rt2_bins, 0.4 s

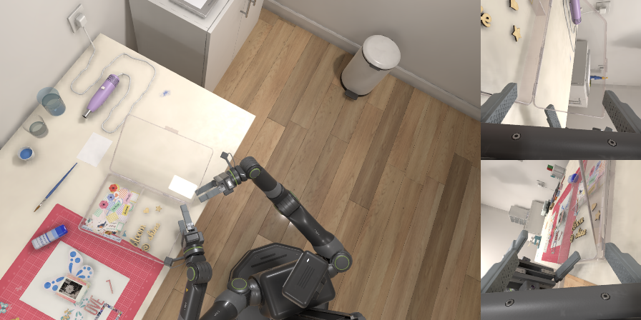R 472 306 838, -21 97 -13, 43 -3 -90, 110. L 417 386 832, 97 1 -25, 25 -14 96, 109. Camera 192 449 2116, 27 -24 -93, -30 -94 15

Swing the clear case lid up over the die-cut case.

0 114 126 135 149 85 144 0 128 128 128 128 128 128 0
